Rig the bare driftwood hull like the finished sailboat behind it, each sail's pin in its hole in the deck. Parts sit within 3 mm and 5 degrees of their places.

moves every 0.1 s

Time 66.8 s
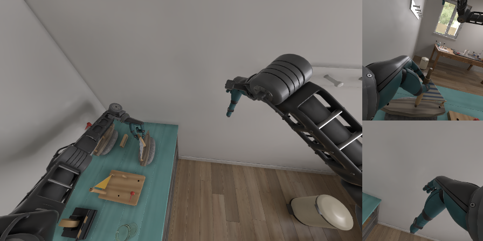C553 R546581333491599513522489597096t515488623i521606624m504606625r487607622e601573240 L438665340525563427404509475001t521466624i519440625m505460564r490462559e397615287

hold
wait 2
L500501500
L499504501500500499500
L499506502
L500505501
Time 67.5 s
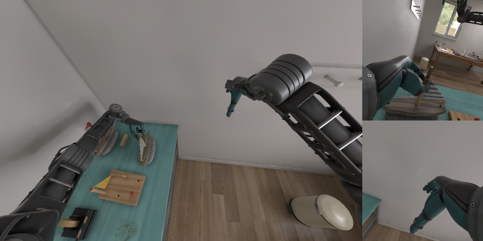C553 R546581333491599513522489597096t515488623i521606624m504606625r487607622e601573240 L438666340525563427404510475001t521466624i519440625m505460564r490462559e399615287

L500504501
L500504500
L500504500
L500504500
L500503500
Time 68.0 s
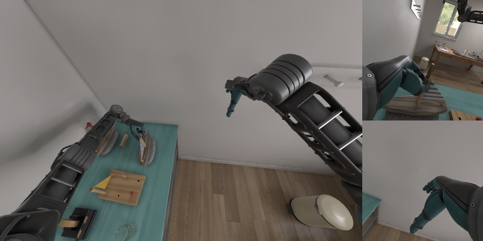C553 R546581333491599513522490597096t515488623i521606624m504606625r487607622e601573240 L438668340525563427404510475001t521466624i519440625m505460564r490462559e400616288

L500503500
L500505500
L500505500
hold
L500501500
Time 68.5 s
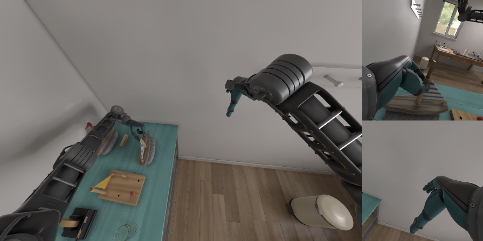C553 R546581333491599513522489597096t515488623i521606624m504606625r487607622e601573240 L438670340525563427404510475001t521466624i519440625m505460564r490462559e402616289

hold
hold
hold
Lt502492498i501501500
Lt501498499
Lt500502500i500499500
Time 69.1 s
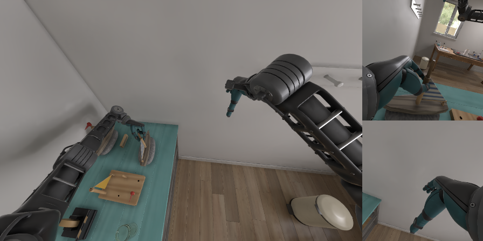C553 R546581333491599513522489597096t515488623i521606624m504606625r487607622e601573240 L438670340525563427404510475002t522466624i520438626m505460564r490462559e402616289

L499499501t499505500i499499499
L498496505t499506500i499496499m500500501
L497491509t496511501i498490500m501499505r500499503
L495487512502501501500t495508501i497491500r500499505
L490485511504502502500m501499505
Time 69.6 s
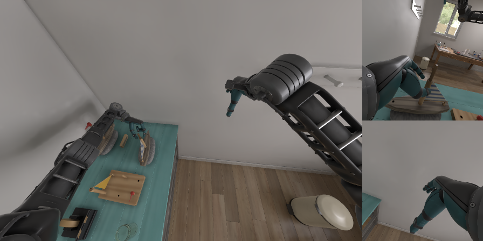C553 R546581333491599513522489597096t515488623i521606624m504606625r487607622e601573240 L436666344524565428403509476018t517477624i517429625m506459568r490461563e404613292

L479481506508503503500t497502500i498499500m500498505r500499504
L468478497513504505500m500498505
L461480484516505506500i499500500m500498504r500499502e439493468
L461485474517506506500
L463490466516507505500m500499501
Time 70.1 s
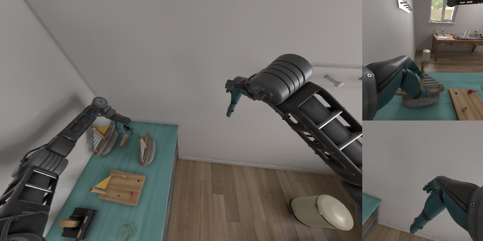C553 R546581333491599513522489597096t515488623i521606624m504606625r487607622e601573240 L418658338512583445401505487021t516478624i515428625m506457574r490460566e382608280

L465493461515508504500
L467497458511509503500
L470500456508509502500e462441472
L474503456503509501500e474429484
L475505455499508501500e487430494
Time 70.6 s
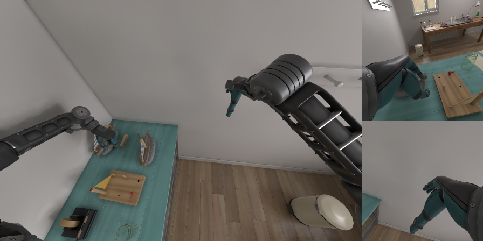C553 R545582333491599513522489597096t515488623i521606624m504606625r487607622e601573240 L402658316500590457400501504021t516478624i515428625m506457574r490460566e359583263

L477508454495507501500e497447500
L479511453491507501500e502464503
L482513454489507502500e502482502
L485514454488507502500e501491500
L488515455490505502500
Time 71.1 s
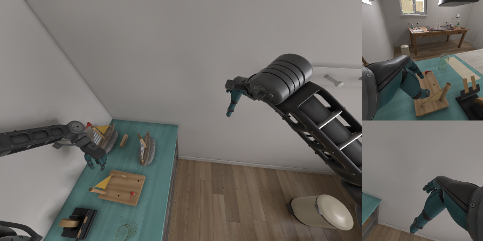C553 R545580331491599513523490597096t515488623i521606624m504606625r487607622e600572239 L391662290491582443401500516021t516478624i515428625m506457574r490460566e358563262

L490515458492503502500
L493512469
L496508481498501501500
L498505491
L499503495
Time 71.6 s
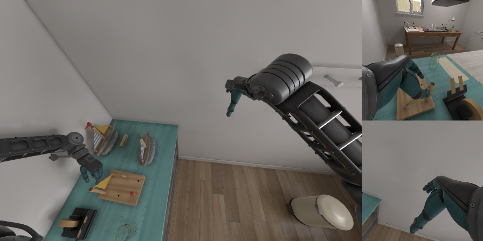C553 R545580331491599513523489597096t515488623i521606624m504606625r487607622e600572239 L388667277488578439402499518021t516478624i515428625m506457574r490460566e358561262

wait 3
L500500500
hold
hold
L500505496500499499500
L499510491
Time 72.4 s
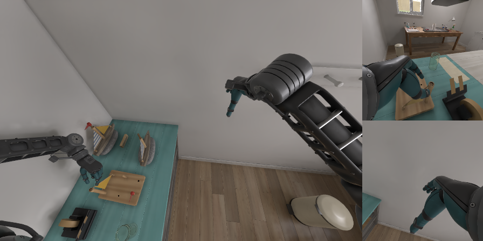C553 R545580331491599513523489597096t515488623i521606624m504606625r487607622e600572239 L388669276489578439402500517021t516478624i515428625m506457574r490460566e358561262

L498512489
L498511490
L499510492
L499508493
L499505496
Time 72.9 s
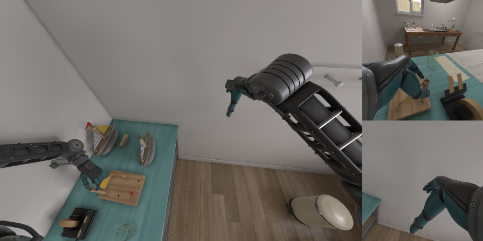C553 R545580331491599513523490597096t515488623i521606624m504606625r487607622e600572239 L387674271489578439401500517021t516478624i515428625m506457574r490460566e358563262

L499503498
hold
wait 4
Lt505489501i505509501m499502492r500502493
hold
Lt505490500i505510500m499502492
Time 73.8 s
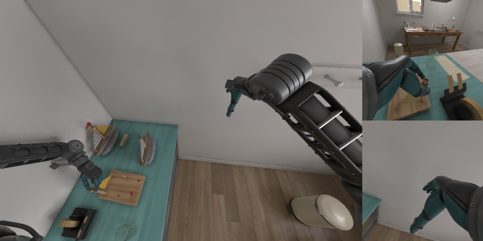C553 R545580331491599513523489597096t515488623i521606624m504606625r487607622e600572239 L387674271489578439401500517011t519471625i519434626m506458568r490461561e358564262

Li502507499m500502495
Li501506499m500501497
Lt500497499i500508498
Lt501494498i500510497
Lt500492497i499512496
